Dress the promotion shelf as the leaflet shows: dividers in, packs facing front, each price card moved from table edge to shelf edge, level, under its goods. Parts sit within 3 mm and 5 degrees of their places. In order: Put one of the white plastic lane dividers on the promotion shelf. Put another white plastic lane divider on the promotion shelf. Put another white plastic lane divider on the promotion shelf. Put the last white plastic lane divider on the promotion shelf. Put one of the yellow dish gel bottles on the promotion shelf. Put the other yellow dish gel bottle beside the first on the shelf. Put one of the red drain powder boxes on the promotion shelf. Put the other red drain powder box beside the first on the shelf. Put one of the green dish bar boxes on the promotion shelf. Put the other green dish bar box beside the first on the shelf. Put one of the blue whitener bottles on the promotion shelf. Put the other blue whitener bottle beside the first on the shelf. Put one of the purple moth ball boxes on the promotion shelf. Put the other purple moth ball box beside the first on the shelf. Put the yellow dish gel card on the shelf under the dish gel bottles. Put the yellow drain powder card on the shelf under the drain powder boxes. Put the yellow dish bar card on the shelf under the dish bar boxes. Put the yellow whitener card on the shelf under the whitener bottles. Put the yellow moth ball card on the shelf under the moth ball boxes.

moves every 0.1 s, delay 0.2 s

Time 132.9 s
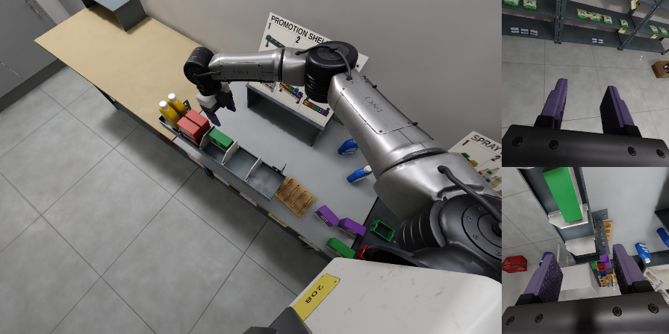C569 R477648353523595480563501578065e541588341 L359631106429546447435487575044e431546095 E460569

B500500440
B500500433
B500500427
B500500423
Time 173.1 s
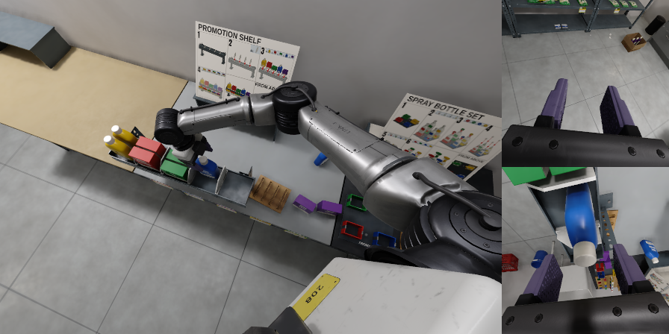C569 R460659319529595489534500594066e527603330 L359632106429546447435487575044e429546096 E460569

R551501514500493502500
R553510515501490503500
R551516514501488503500
R550519513501488503500
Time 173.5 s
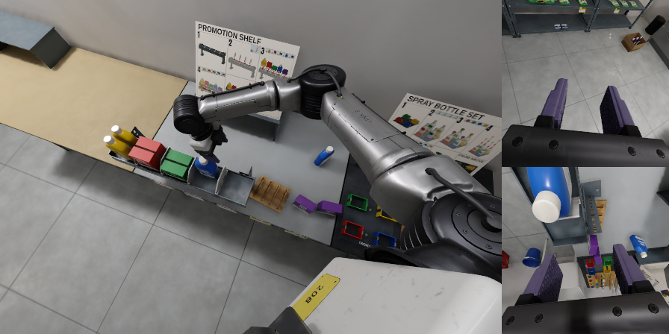C569 R474652323528596491529500596066e544599338 L359631106429546447435487575044e429546096 E460569

R550521514500488503500
R550522514500488504500
R549522514500488504500
R548522513500488504500
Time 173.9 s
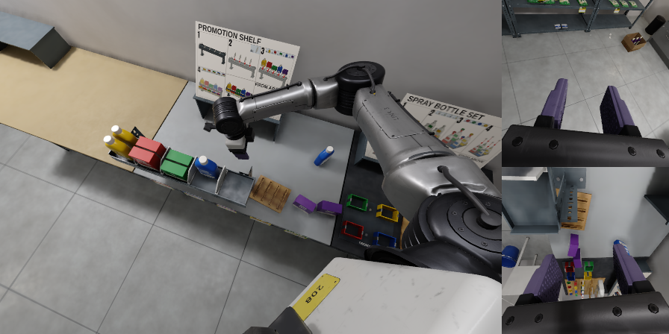C569 R495659329524597497512500599066e567599340 L359631106429546447435487575044e429546096 E460569

R548523513500488503500
R549523513500488504500e544489491
R549522513500488504500
R549522513500488504500
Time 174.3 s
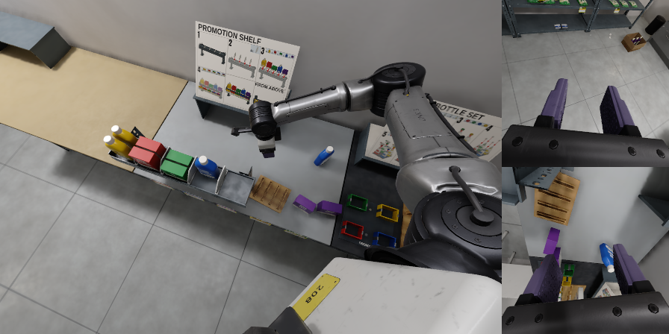C569 R519670336518598501492500600066e588598337 L359631106429546447435487575044e429546096 E460569

R548523513499488503500
R549523513499488503500
R549522513499488504500
R549522512499487504500
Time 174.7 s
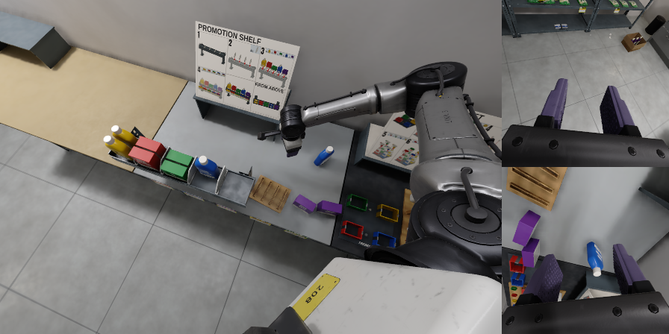C569 R539680341511599503475500597066e605593332 L359632106429546447435487575044e429546096 E460569

R549522513499488504500
R548522513498488503500
R549522513498488503500
R548522512499489503500
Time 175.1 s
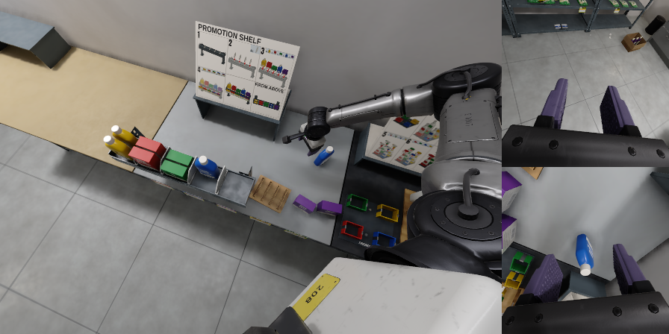C569 R560689347505600503457500590066e616589327 L359632106429546447435487575044e429546096 E460569

R547524512499492502500
R543526511499494501500
R533526508
R520522505
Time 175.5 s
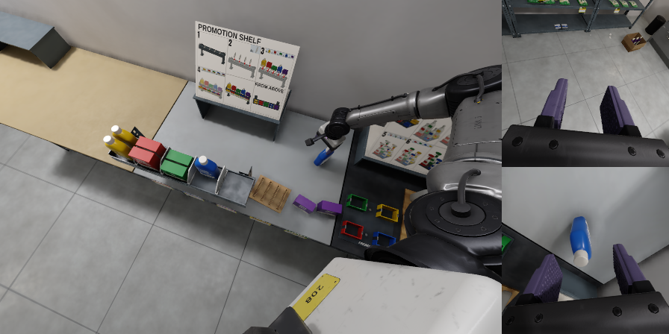C569 R581699352501600500444500583066e621588323 L359632106429546447435487575044e429546096 E460569

R508515502
R502507501500500500500
hold
hold
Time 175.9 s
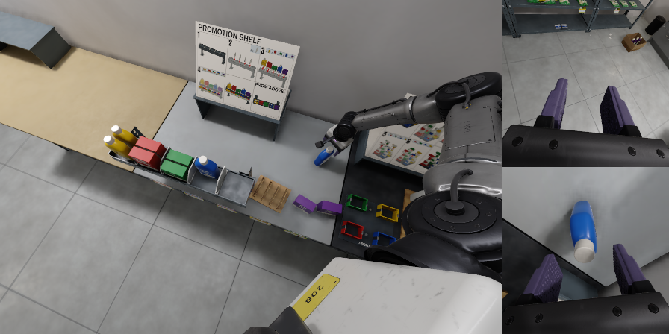C569 R591708355500600500442500581066e619592323 L359631106429546447435487575044e429546096 E460569

hold
R501507500
R502514500e492509503
R501522499e487514504
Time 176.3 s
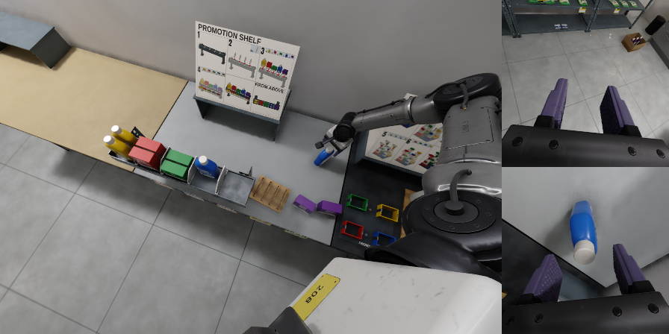C569 R591709355500600500442500581066e619593323 L359632106429546447435487575044e429546096 E460569

R500525500
R500524500
R500520499
R500516500
